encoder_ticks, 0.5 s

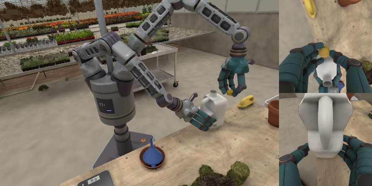R joints -61 87 8 75 73 30 -37, 135 748 82, -46 64 -62, 81 58 0, 115, tips 0 -75 232, 37 72 235, 0 69 235, -37 67 235. L joints -45 -28 -119 92 -33 55 144, 26 908 241, 1 3 -100, 86 50 2, 41, tips 0 29 231, 37 -19 231, 0 -40 235, -37 -18 232. Torso joints 241. Camera 1056 691 784, -81 -34 -49, -33 94 -10
1349,3036,2134,2897,2874,2391,1628,115,0,-75,232,37,72,235,0,69,235,-37,67,235,1530,1734,693,3091,1674,2674,3683,41,0,29,231,37,-19,231,0,-40,235,-37,-18,232,241

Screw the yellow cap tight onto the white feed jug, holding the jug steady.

1349,3038,2138,2897,2877,2387,1622,95,0,-58,231,37,62,234,0,59,234,-37,56,234,1690,1906,803,3196,1847,2674,3687,26,0,17,228,37,-17,231,0,-20,230,-37,-19,231,241
